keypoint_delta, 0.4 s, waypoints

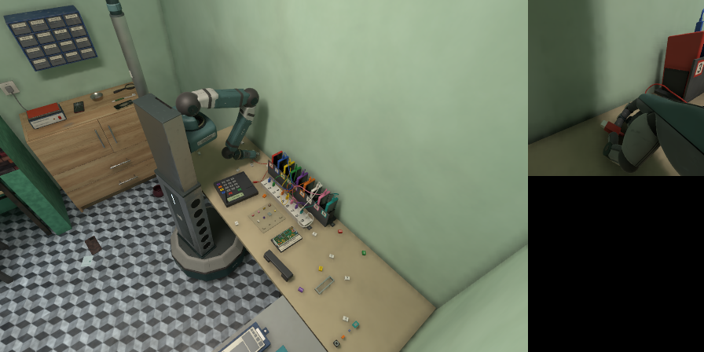R -57 1239 1369, 14 69 71, 98 0 -19, 2, tips 19 35 106, 19 61 107, 7 44 64. Base. Camera 1249, 1 73 69, 100 -1 0

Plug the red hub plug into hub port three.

R501499501503500498494500499t500510495i501489495m500501498 B500500500
